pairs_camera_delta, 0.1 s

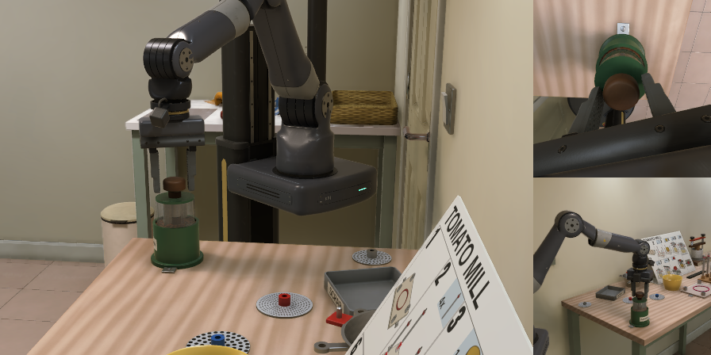R -166 13 1226, 1 97 25, -98 6 -20, 50. Camera 477, 0 -97 -26

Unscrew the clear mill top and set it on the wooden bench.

position x=+1 y=+1 z=+0 rotation rx=+0.1 ry=+25.1 rz=+6.8
